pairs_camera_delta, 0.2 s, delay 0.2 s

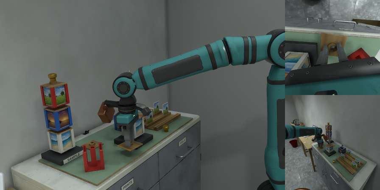R -50 179 1062, 6 96 26, -32 26 -91, 26. Camera 520, -6 -96 -26

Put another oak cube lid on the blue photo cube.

position x=+137 y=-23 z=+0 rotation rx=+0.0 ry=+0.0 rz=-0.2 grip=-25
